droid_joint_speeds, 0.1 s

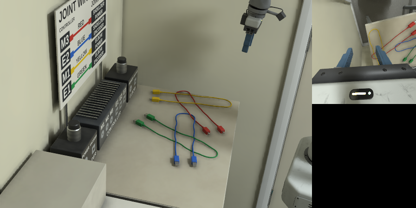R joints 26 0 108 3 67 -32, 440 -174 230, 10 0 -100, -8 100 0, 59. Torso joints 380. Camera 103 1393 868, 35 -79 -50, -90 -43 6

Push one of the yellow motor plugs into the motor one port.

[-0.37, 0.25, 0.05, 0.22, -0.55, -0.01, 0.67, 0.000]
